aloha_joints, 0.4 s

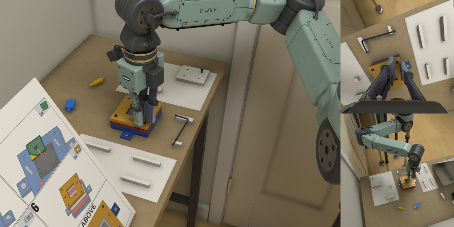R joints 84 100 -76 117 -74 98 68, 606 -169 49, 0 0 -100, 54 84 0, 13. Torso joints 545. Base. Camera 494 461 594, 6 -76 -64, -99 -10 3
[1.467, 1.753, -1.319, 2.039, -1.288, 1.708, 1.191, 0.11, 0.545, 0.000, 0.000, 0.000]

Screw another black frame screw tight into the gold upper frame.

[1.457, 1.756, -1.306, 2.045, -1.284, 1.716, 0.289, 0.11, 0.545, 0.000, 0.000, 0.000]
